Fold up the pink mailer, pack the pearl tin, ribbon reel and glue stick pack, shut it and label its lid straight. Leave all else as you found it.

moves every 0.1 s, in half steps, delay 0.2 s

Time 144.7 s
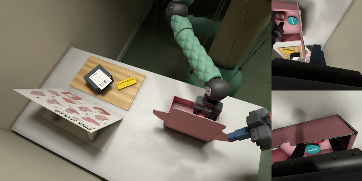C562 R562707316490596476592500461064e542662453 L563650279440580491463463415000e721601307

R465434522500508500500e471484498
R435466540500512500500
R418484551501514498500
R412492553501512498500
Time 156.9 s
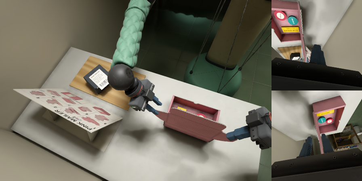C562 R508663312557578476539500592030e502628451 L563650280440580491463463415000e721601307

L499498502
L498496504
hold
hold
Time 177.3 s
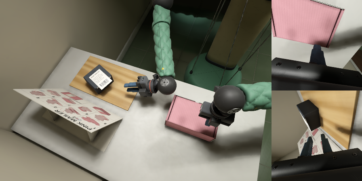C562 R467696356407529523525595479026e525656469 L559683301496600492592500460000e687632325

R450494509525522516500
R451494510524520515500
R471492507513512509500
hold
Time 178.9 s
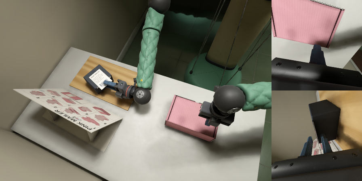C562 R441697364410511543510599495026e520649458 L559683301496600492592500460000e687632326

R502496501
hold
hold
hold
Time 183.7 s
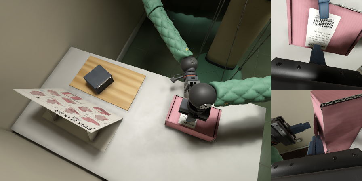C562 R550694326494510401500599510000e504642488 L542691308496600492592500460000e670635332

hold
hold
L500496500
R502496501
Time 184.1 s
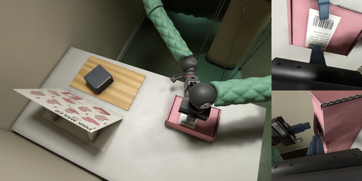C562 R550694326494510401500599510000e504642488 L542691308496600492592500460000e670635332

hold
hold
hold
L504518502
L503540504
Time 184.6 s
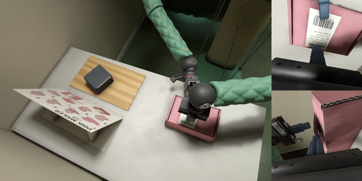C562 R549694326494510401500599510000e504642488 L542691308496600492592500460000e669635332

L503540504e484504509
L502526501
L503512499
R503498499500500500514
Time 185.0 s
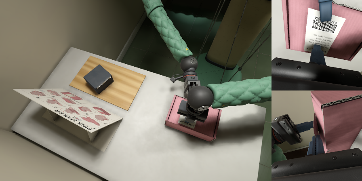C562 R549694326494510401500599510000e504641488 L542698309496600492592500460000e669636333

R503496499
R503492499
R503490499
R503490499 L504506502
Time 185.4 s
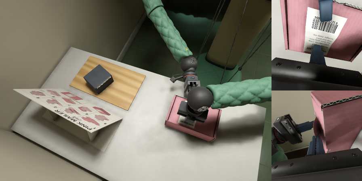C562 R549694326494510401501599510014e504641487 L542698309496600493592500460000e669636333

R503492499 L504496500
R502494501 L506484506
L514474528
R504494502 L524474549
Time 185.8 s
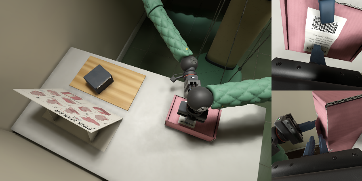C562 R549693326494511401501599511014e503641488 L542698309496600493592500460000e669636333

L520494538
L509516512
L502522501
L501520498
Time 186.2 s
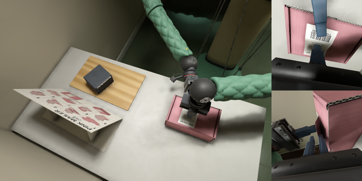C562 R549692326494510401501599510014e503641488 L545696316496600492592500460000e673638334

L501512498
R504496502
R504496509
R502496522
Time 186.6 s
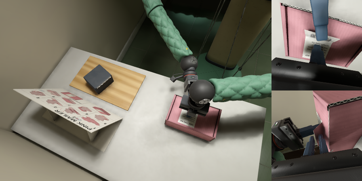C562 R549692326494510401501599510014e503641488 L545698316496600493592500460000e673639335

R504494543
R505490562500500500540e485488540 L504506500
R508486582500500500540e481480556 L504498500
R505480596500500500540e478474570 L505490503
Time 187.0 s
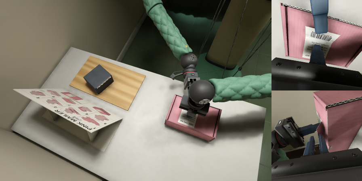C562 R550692333494511401501599511014e501639495 L545698316496600493592500460000e672639335

R497470598500500500523e476464574 L514488521
R492462587e476460566 L521488541
R496470554 L525490550
L524496549
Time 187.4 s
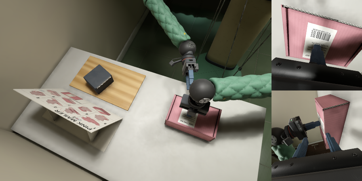C562 R549687353494511401501599511060e496631512 L546697319496600492592500460000e675640335

L514510528e499506506
R502500496 L505522507
L503516499
hold
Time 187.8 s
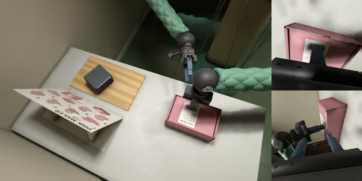C562 R548685357494511401501599511060e495630513 L550698326496600492592500460000e678642336

L504498502
L504490502500500500540
L502484501500500500540
L502484501500500500540
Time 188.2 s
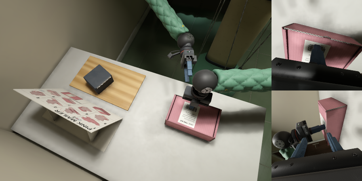C562 R548685357494511401501599511060e495630513 L550698326496600492592500460000e678642336

L504502502500500500540
L504518502500500500523
L502516501
L502504501
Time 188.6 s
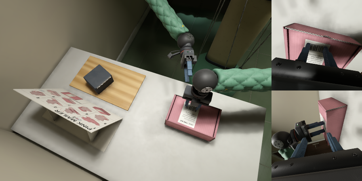C562 R548685357494511401501599511060e495630514 L550699326497600492592500460042e678642337

L502498501
L500490496
L488482467
L477484442
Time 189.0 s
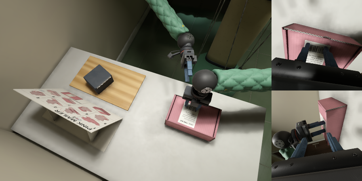C562 R548685357494511401501599511060e495630513 L549698326497600493592500460042e678642336

L483500459
L496516486
L503514499
hold
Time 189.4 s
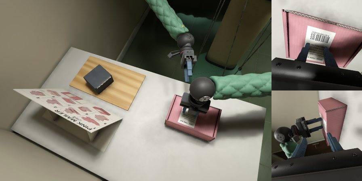C562 R548685357494511401501599511060e495630514 L546698318497600493592500460042e674640335

L504498502e490494497
L502490496
L488484467
L477482442
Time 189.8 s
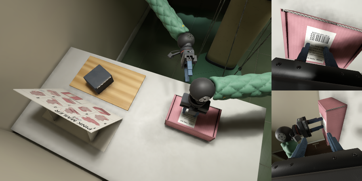C562 R548685357494511401501599511060e495630513 L546698317497600493592500460042e674639335

L483498457
L497518489
L504514500
hold
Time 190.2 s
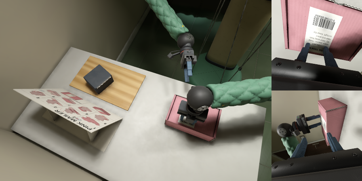C562 R548685357494511401501599511060e495630514 L542698309497600493592500460042e669636334

hold
hold
hold
hold
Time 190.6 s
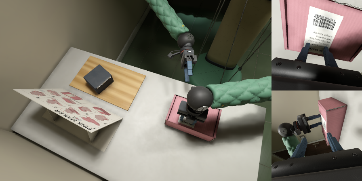C562 R548685357494511401501599511060e495630513 L542698309497600492592500460042e669636334

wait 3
L504488502
L506466501497500501538
R504496500 L521444495490500506500e522486480
L539434491482500508500e546486473
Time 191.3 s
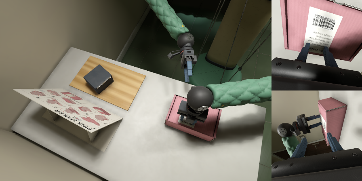C562 R548685357494511401501599511060e495630513 L542695309497600492592500460042e670636333

L550428488479500509500e553486474
L549430490478500511500e551486477
L545432488478500511500
L542438489479500509500
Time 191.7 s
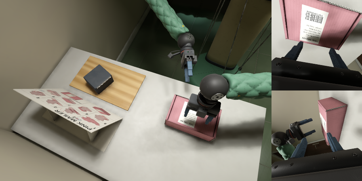C562 R549685357494511401501599511060e495630513 L551681307490597477592500460080e683633327

L526460494486500504500
L510486499
L501498498500500500500
L503498499
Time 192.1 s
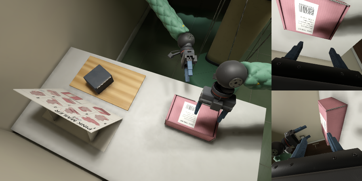C562 R548685357494511401501599511060e495630514 L557672305486593467592500460080e690631324

hold
hold
hold
L505498498
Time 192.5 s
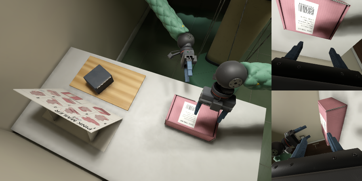C562 R548685357494511401501599511060e495630513 L557672305486594468592500460080e691631324

hold
hold
hold
hold
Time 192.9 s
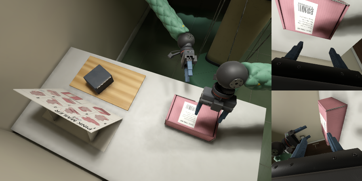C562 R548685357494511401501599511060e495630513 L557673305486594468592500460080e691631324

L504496502
hold
hold
hold
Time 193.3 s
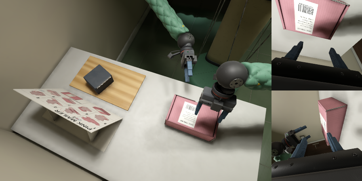C562 R548685357494511401501599511060e495630513 L557672305486594468592500460080e691631324

hold
hold
hold
hold
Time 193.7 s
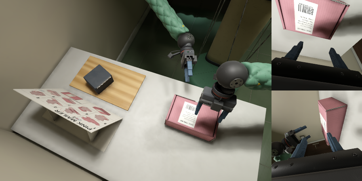C562 R548685357494511401501599511060e495630513 L557672305486594468592500460080e691631324

done
